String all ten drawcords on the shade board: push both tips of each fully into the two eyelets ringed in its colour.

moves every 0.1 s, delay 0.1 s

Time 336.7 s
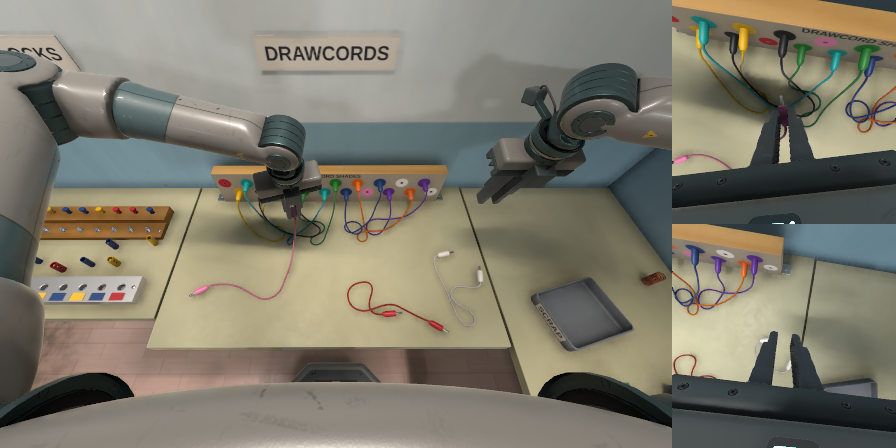C557 R583619343500598521600500501020e655546284 L478642354495598520598501520012e400553332 E500556

L523514550501522499500e522508508
L511518539e515511505
L503513524501504499500
hold
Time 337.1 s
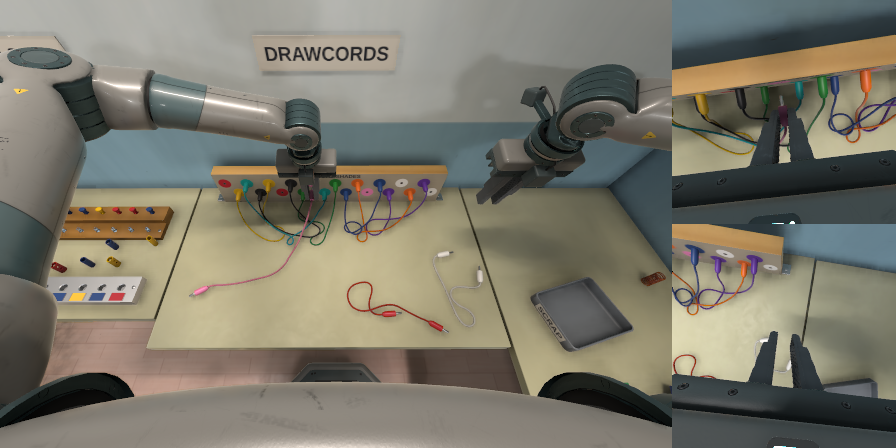C557 R583619343500598521600500501020e655546283 L484647368500598520600500501012e406555334 E500556

hold
hold
hold
hold
hold
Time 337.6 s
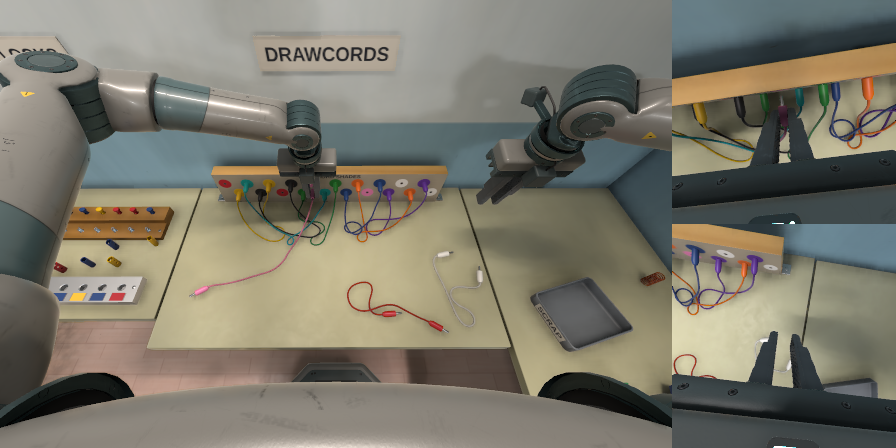C557 R583619343500598521600500501020e655546284 L484647369500598521600500500012e406556335 E500556

L498499499
hold
L498499499
L498499499
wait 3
